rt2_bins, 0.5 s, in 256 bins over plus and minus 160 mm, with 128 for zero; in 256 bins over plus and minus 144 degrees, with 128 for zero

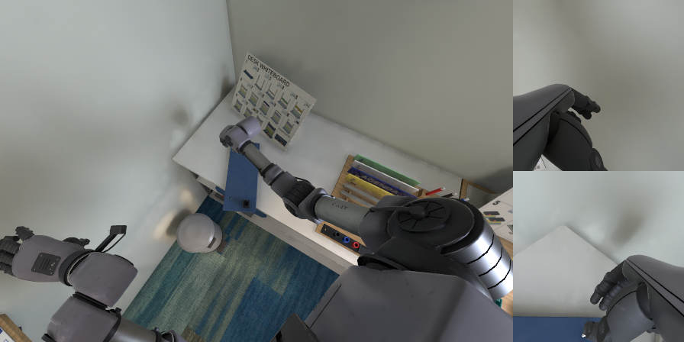R 620 -282 97, -2 -1 -100, 97 22 -2, 24, tips 15 28 124, 22 66 126, 5 66 125, -11 40 66, -27 37 59. L 560 273 397, 65 28 -71, -56 -45 -69, 96, tips 15 12 123, 26 -105 124, 5 -106 125, -16 -106 122, -40 -102 103. Base. Camera 202 -41 869, 29 -28 -92, -70 -71 0

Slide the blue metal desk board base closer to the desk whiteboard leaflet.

0 96 153 140 128 128 136 147 128 121 128 129 135 128 128 135 128 128 128 128 128 128 128 128 128 128 128 128 128 0 128 128 128 128 128 128 128 128 128 128 128 128 128 128 128 128 128 128
